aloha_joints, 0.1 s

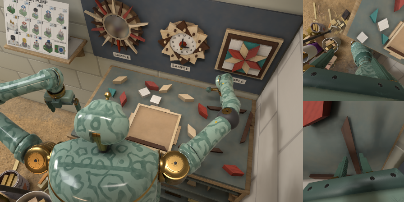R joints 105 49 -118 51 -113 89 -111, 582 -545 61, -1 -25 -97, 100 -4 0, 34. L joints 137 63 -96 132 164 -123 113, 329 248 277, 0 0 -100, 0 -100 0, 110. Torso joints 287. Base. Camera -252 -181 1136, 61 4 -79, 8 -100 1
[2.392, 1.102, -1.670, 2.312, 2.859, -2.139, 1.980, 1.00, 1.828, 0.847, -2.058, 0.883, -1.971, 1.555, -1.937, 0.31, 0.287, 0.000, 0.000, 0.000]

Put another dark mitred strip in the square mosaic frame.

[2.391, 1.102, -1.671, 2.312, 2.859, -2.140, 1.979, 1.00, 1.797, 0.840, -2.008, 0.783, -1.870, 1.581, -2.065, 0.31, 0.287, 0.000, 0.000, 0.000]
